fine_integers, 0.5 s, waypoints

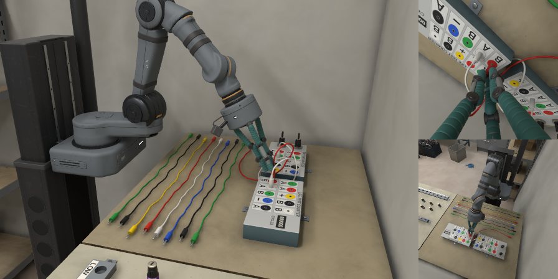R 605 -36 906, 51 -6 -86, -85 12 -51, 8. Base. Camera 670 -971 1340, -23 90 -36, 97 25 1
60512,-3557,90563,-17882,20584,-5550,829,0,0,0

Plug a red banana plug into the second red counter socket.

60527,-3455,89440,-17893,20605,-5517,0,-1,4,1
